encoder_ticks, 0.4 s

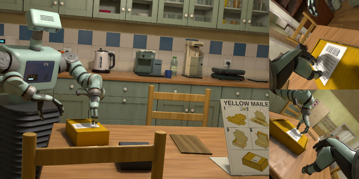R joints 45 66 -20 94 118 -61 -18, 594 -265 139, 20 28 -94, 57 75 34, 63, tips 13 2 105, 18 77 106, 3 77 105. L joints 69 15 -34 82 60 -94 40, 615 -38 88, 8 5 -100, -77 64 -3, 29, tips 13 -20 104, 18 -60 105, 3 -61 105. Torso joints 157. Base. Camera 1655 -1095 460, -60 78 -14, 78 62 8
2565,2803,1824,3120,3389,1351,1839,63,13,2,105,18,77,106,3,77,105,2834,2216,1663,2983,2730,981,2507,29,13,-20,104,18,-60,105,3,-61,105,157,0,0,2048

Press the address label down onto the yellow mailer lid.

2568,2801,1820,3117,3385,1350,1841,64,13,1,105,18,78,106,3,78,105,2824,2214,1657,2970,2716,1007,2491,32,13,-17,105,18,-62,105,3,-62,105,157,0,0,2048
